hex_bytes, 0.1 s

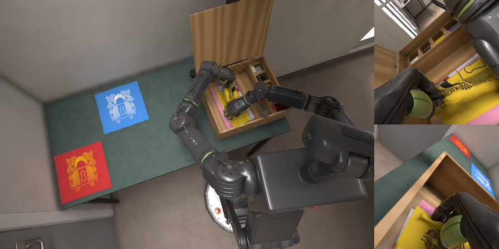R 206 1158 438, -1 100 2, -93 0 -36, 19, tips 15 29 124, 21 63 125, 4 63 125, -13 64 122, -28 65 110. L 172 1117 598, -1 100 -1, -95 -1 -32, 0, tips 16 -39 125, 22 -50 126, 6 -48 126, -12 -47 122, -28 -49 110. Base. Camera 1194, -3 95 32, 100 3 0

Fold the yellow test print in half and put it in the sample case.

800800800800800800DF98008008008047E68048007F18058007F18007FF7EE7F3800800800800800800FFF800800800800800800800800800800800800800800800800800800
